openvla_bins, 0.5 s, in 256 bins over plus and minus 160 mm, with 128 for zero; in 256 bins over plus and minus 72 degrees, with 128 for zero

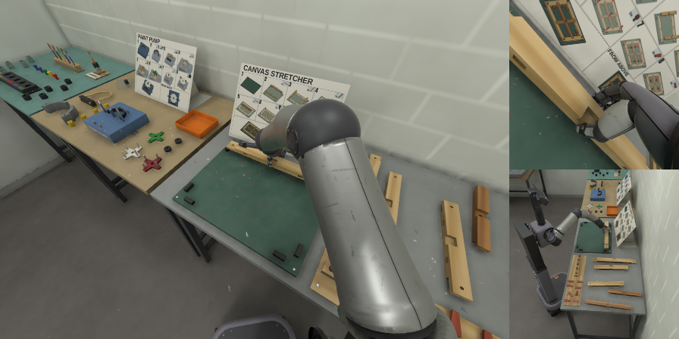R 70 -33 744, -1 66 75, 49 -65 58, 34, tips 12 15 105, 18 61 105, 4 61 105, -11 62 102. Base. Head -8 49. Camera 584, 0 -65 -76

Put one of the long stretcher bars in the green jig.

131 138 142 128 131 130 60 128 128 128 128 128 128 128 128 128 128 128 128 128 128 128 128 128
